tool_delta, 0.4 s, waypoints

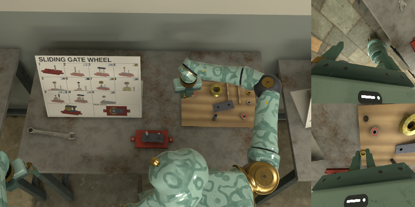R 125 1297 684, -1 100 0, 98 1 17, 16. L -441 1080 252, 0 100 0, 84 0 54, 110. Base. Camera 2222, 0 90 44, 100 0 0

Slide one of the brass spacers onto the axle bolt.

R444423464500499482484 L500500500 B500500500
